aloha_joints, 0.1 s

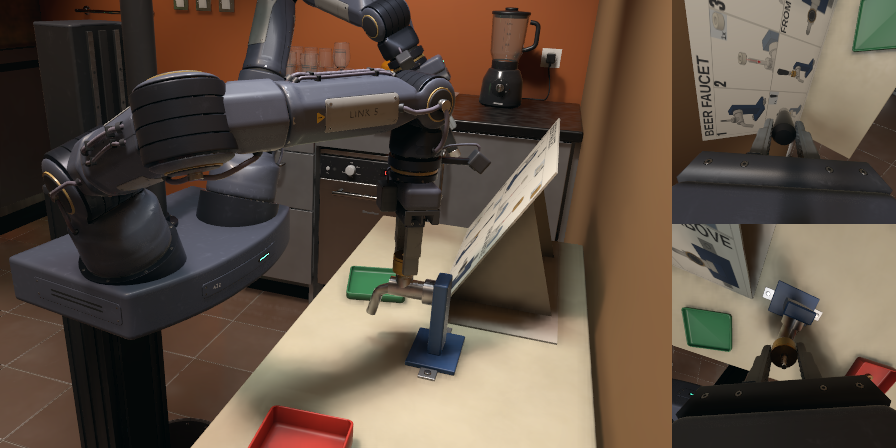R joints 15 61 68 86 -68 91 -154, 494 -57 138, 0 0 -100, 59 -81 0, 35. L joints -61 -14 -50 119 -55 53 138, 417 302 253, 50 15 -85, -82 -23 -52, 30. Torso joints 519. Base. Camera 753 -802 491, -42 83 -36, 89 46 3
[-1.064, -0.242, -0.866, 2.077, -0.953, 0.933, 2.407, 0.27, 0.266, 1.058, 1.188, 1.504, -1.178, 1.584, -2.693, 0.32, 0.519, 0.000, 0.000, 0.000]

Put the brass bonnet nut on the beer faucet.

[-1.064, -0.241, -0.866, 2.076, -0.952, 0.934, 2.406, 0.20, 0.257, 1.044, 1.157, 1.505, -1.158, 1.560, -2.509, 0.23, 0.519, 0.000, 0.000, 0.000]
